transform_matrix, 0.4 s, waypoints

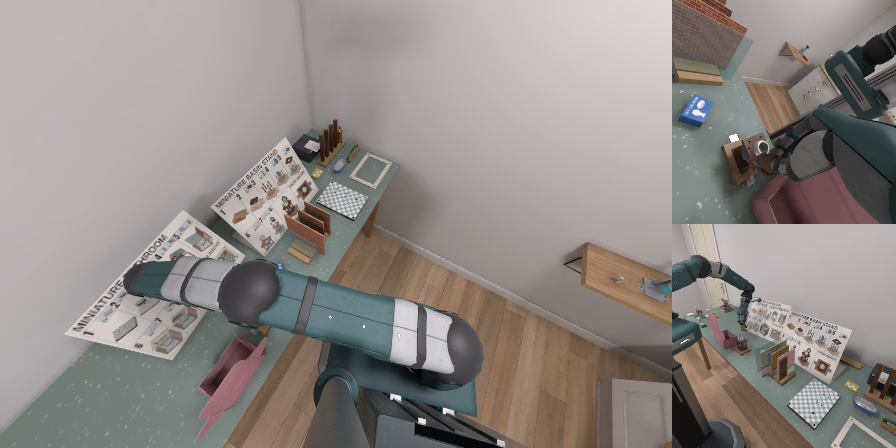R 67 528 191, -10 -3 -99, 14 -99 2, 0, tips 15 38 124, 25 53 125, 6 54 125. Base. Head 12 60. Camera 7 187 903, 49 11 -86, 22 -98 0
matrix: 0.985 0.137 -0.100 0.067 0.135 -0.990 -0.030 0.528 -0.103 0.016 -0.995 0.191; gripper: 0.000; thumb: 0.015 0.038 0.124; index: 0.025 0.053 0.125; middle: 0.006 0.054 0.125
base: 0.000 0.000 0.000
head: 0.218 1.044

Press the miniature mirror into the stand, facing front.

matrix: 0.986 0.140 -0.095 0.066 0.138 -0.990 -0.030 0.529 -0.098 0.017 -0.995 0.191; thumb: 0.017 0.053 0.119; index: 0.022 0.044 0.122; middle: 0.006 0.046 0.121
base: -0.109 0.012 -0.233
head: 0.220 1.044
